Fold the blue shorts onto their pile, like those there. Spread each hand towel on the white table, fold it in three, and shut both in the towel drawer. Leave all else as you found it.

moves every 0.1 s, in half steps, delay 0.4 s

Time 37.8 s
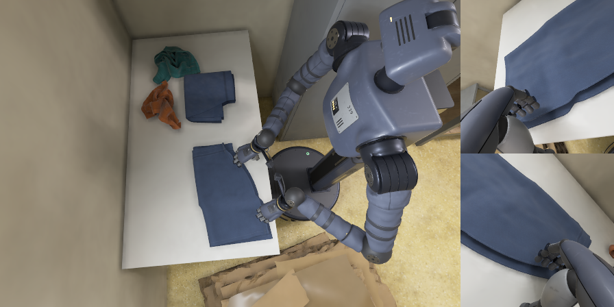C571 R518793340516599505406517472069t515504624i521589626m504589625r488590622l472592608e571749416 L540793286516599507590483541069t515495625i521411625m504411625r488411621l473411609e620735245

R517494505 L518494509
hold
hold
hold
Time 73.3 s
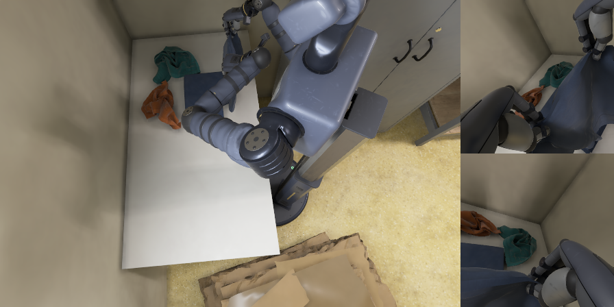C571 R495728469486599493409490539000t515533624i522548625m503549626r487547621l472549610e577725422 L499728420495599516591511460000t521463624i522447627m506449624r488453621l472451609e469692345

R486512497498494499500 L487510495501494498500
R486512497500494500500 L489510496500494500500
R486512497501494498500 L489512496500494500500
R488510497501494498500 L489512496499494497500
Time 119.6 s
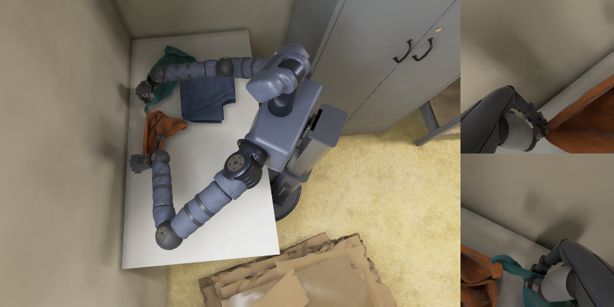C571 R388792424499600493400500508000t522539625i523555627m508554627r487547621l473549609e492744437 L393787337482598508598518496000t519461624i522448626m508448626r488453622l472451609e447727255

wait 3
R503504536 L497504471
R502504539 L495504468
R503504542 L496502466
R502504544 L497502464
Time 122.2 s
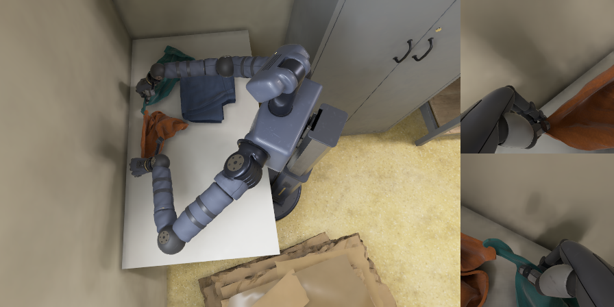C571 R388792427499600493400499506000t542550619i521549625m505539619r487547621l473549609e492744438 L394787333482598509598518496000t525457623i524444627m506457621r488453622l472451609e449726251

R503500499 L497502503
R502498494 L498500506
R502498490 L499500508
R503498488 L499498513
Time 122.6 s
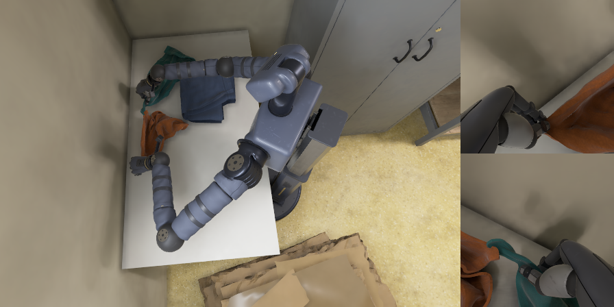C571 R388792426499600494400500507000t541551619i521549625m505539619r487547621l473549609e492744438 L393787335483598507598518497000t524457623i523444627m506457621r488453622l472451609e448727253

R502498484 L499498514
R503498482 L498498516
R502498479 L499500519
R502500484i498477488 L501500513
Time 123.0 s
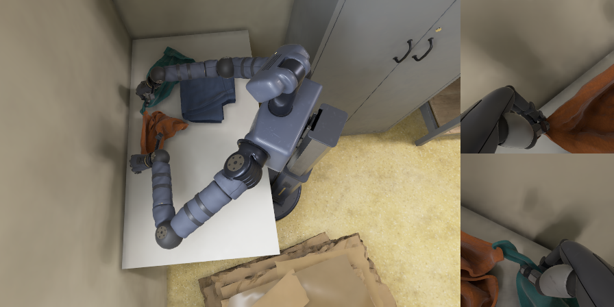C571 R389792423499600495400500509000t540551619i520548625m505539619r487547621l473549609e493745438 L393787337483598506598518497000t524457623i523444627m506457621r488453622l472451609e446728255

R501500492 L500498504
Le497494503
hold
hold
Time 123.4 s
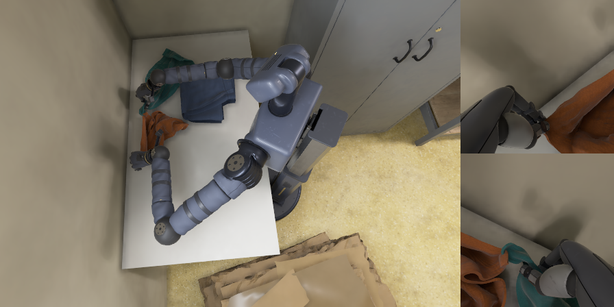C571 R389791419499600495400500510000t540551619i520548625m505539619r487547621l473549609e492746437 L393787340483598506598518497000t524456623i523444627m506457621r488453622l472451609e444730258

hold
R500500500t488531481 L500500500
R500502500t486525486i499483491m500504501r500504501l499504500
Rt483501499i500502499m500518505r499512501l498511501
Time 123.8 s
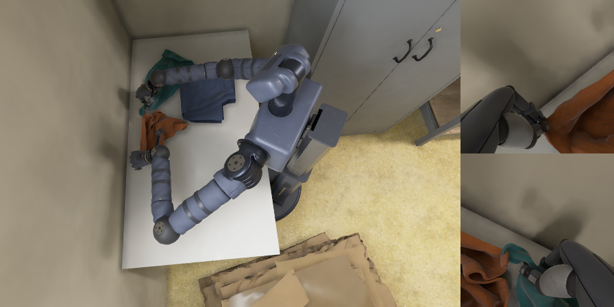C571 R389792419499600495400500510000t540551619i520549625m505539619r487547621l473549609e492746436 L393787341483598506598518497000t524456623i523444627m506457621r488453622l472451609e444729259

R501502503t480474505i501520501m500531506r499521501l498525501
R501502503t479466506i501525502m499531505r500520500l500523500
R501502503t476461505i501526501r501513499
Rt484478500i501517499r501510499l502508499
R501502503t494494500i500506500l501504499
R499504502t499503501
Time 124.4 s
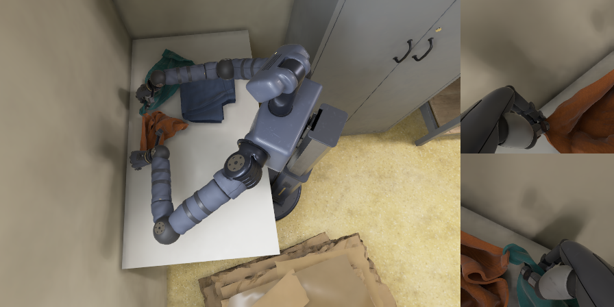C571 R389792419499600495400500510000t533543621i520556625m505561624r486562622l470565611e492746436 L393787341483598506598518497000t524456623i523444627m506457621r488453622l472451609e444729259

Ri500498501
R500502500i500498500
Rt501501500
R501500503
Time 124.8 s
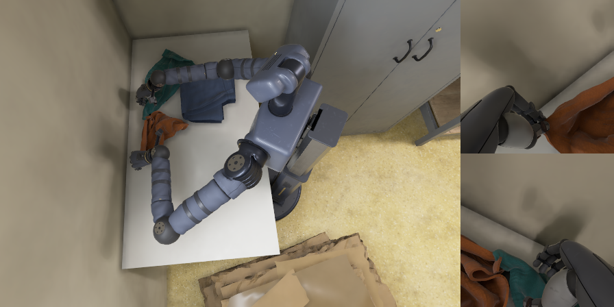C571 R389793420499600495400500510046t513514624i521577625m504575626r487575621l473577609e493746436 L393787341483598506598518497000t524456623i523444627m506457621r488453622l472451609e444729259

hold
hold
R500500500
R500498500
R502484501
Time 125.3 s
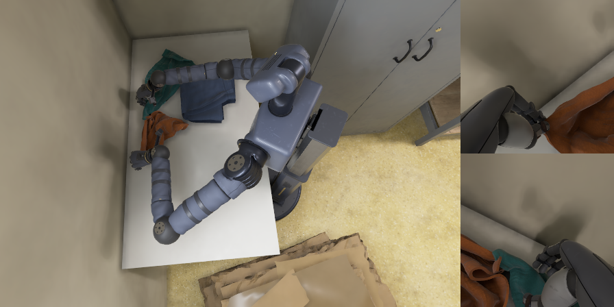C571 R389793420499600495400500510042t515518625i521575626m504575626r487576621l473578609e493746436 L393787341483598506598518497000t524456623i523444627m506457621r488453622l472451609e444729259

R503468503
R505462509e503486520
R506464511e502484522
R507464514
R509464516
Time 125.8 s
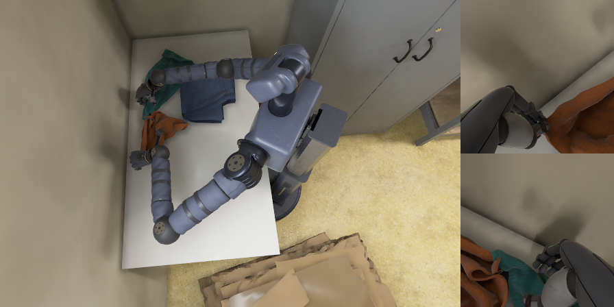C571 R389791420499600495400500510042t515518625i521575626m504575626r487576621l473578609e493746437 L393787341483598506598518497000t524456623i523444627m506457621r488453622l472451609e444729259

R512464524499504502500
R513464531499506502500
R518464548499510502500
R519464561501510503500
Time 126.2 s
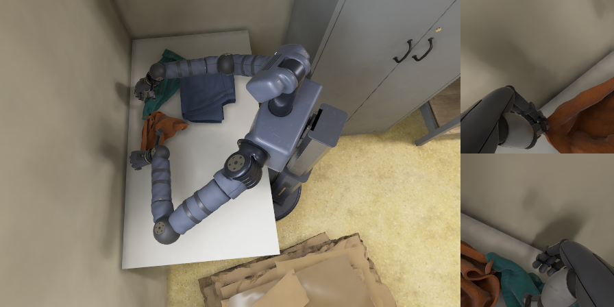C571 R391783422499600495400500510042t515518625i521575626m504575626r487576621l473578609e493743441 L393787341483598506598518497000t524456623i523444627m506457621r488453622l472451609e444729259

R524466574501510503500
R526466581501510503500
R528470586501510503500
R528472586501510503500
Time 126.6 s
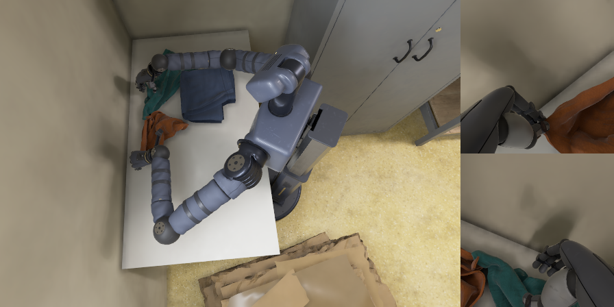C571 R394775431497600495401498515042t515518625i521575626m504575626r487576621l473578609e496742447 L393787341483598506598518497000t524456623i523444627m506457621r488453622l472451609e444729259

R528476582499510502500
R527478578499508502500
R529480574501506503500e533490537
R531482573501504503500e535488537
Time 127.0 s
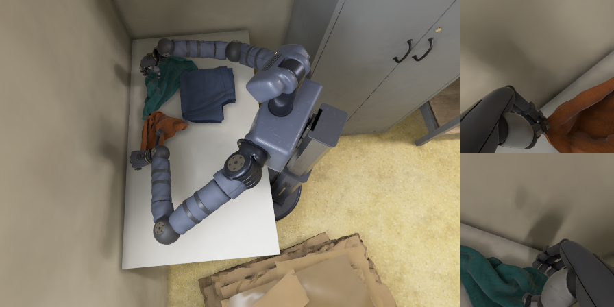C571 R400768448495600496403496522042t515518625i521575626m504575626r487576621l473578609e502741456 L393787341483598506598518497000t524456623i523444627m506457621r488453622l472451609e444729259

R532484571501502503500
R534486572501502503500
R534488572499504502500
R535488574499504502500
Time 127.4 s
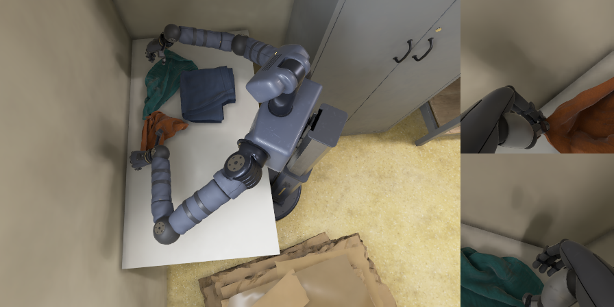C571 R406764465493600497404494528042t515518625i521575626m504575626r487576621l473578609e509739464 L393787341483598506598518497000t524456623i523444627m506457621r488453622l472451609e444729259

R537490575
R536492568502502501500
R522496541
R507498514500502500500
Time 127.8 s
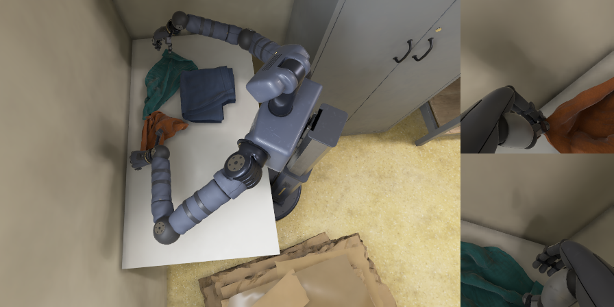C571 R413761481491600497405492530042t515518625i521575626m504575626r487576621l473578609e517738470 L393787341483598506598518497000t524456623i523444627m506457621r488453622l472451609e444729259

R500500500
hold
hold
hold
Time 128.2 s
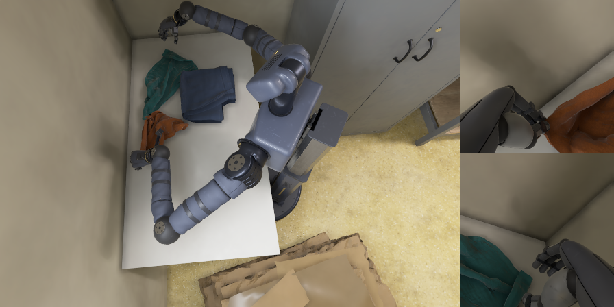C571 R419759492490599498405491531042t515518625i521575626m504575626r487576621l473578609e522736475 L393787341482598506598518497000t524456623i523444627m506457621r488453622l472451609e444729259

R531500480501508503500
R563500460501518503500
R581500453501522503500
R581498453502520501500e570514519
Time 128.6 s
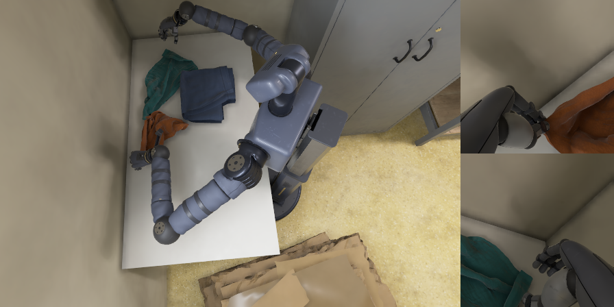C571 R419759492490599498406491532042t515518625i521575626m504575626r487576621l473578609e522736475 L393787341483598506598518497000t524456623i523444627m506457621r488453622l472451609e444729259

R579500454500520500500e564508517
R577502453500520500500
R577502453500522500500
R577500453500522500500
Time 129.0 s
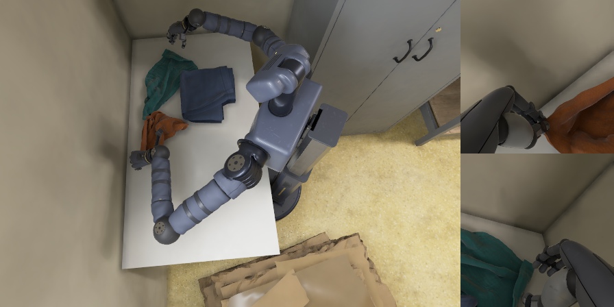C571 R432759484488599500410489543042t515518625i521575626m504575626r487576621l473578609e533741478 L393787341483598506598518497000t524456623i523444627m506457621r488453622l472451609e444729259

R579500454499520502500
R579500452502520501500
R577500451502522501500
R572500455500520500500
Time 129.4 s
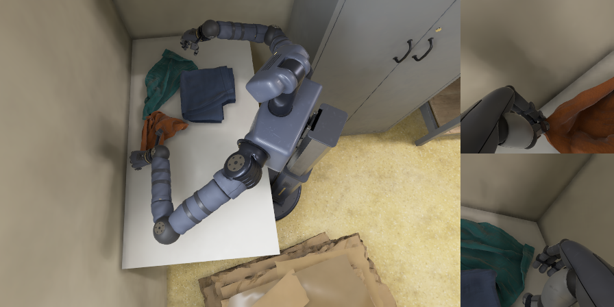C571 R448759474487599503418488556042t515518625i521575626m504575626r487576621l473578609e546743480 L393787341483598506598518497000t524456623i523444627m506457621r488453622l472451609e444729259

R545502473498512499500
hold
hold
hold
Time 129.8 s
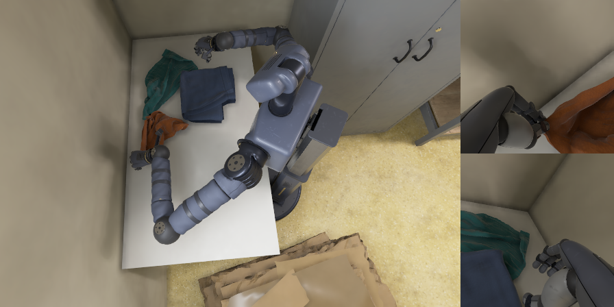C571 R464759464486599506428485568042t515518625i521575626m504575626r487576621l473578609e555744481 L393787341483598506598518497000t524456623i523444627m506457621r488453622l472451609e444729259

hold
hold
B500500504
B500500517
